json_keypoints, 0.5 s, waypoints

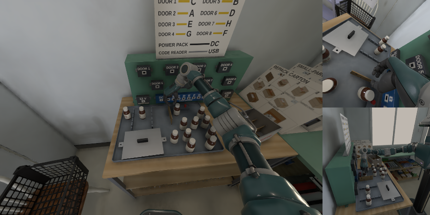R 652 -43 130, -1 -13 -99, -5 99 -13, 12, tips 15 33 124, 24 60 125, 6 60 125, -10 41 66, -22 39 60. Base. Camera 138 1 580, 72 3 -69, 4 -100 0
{"arm": {"points": [653.2, -26.9, 249.0, 653.1, -58.8, 132.2, 651.5, -26.7, 127.9], "thumb": [15.1, 32.9, 124.0], "index": [23.6, 60.3, 125.1], "middle": [6.4, 60.4, 125.3], "ring": [-9.7, 40.7, 65.6], "little": [-21.7, 38.7, 59.6]}, "base": [0.0, 0.0, 0.000]}

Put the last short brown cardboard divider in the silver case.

{"arm": {"points": [653.2, -20.2, 198.9, 657.1, -52.8, 82.3, 652.4, -20.9, 77.8], "thumb": [15.0, 32.5, 124.0], "middle": [6.5, 60.4, 125.3], "ring": [-9.7, 40.6, 64.8], "little": [-21.5, 38.7, 59.6]}, "base": [0.1, 0.0, 0.000]}
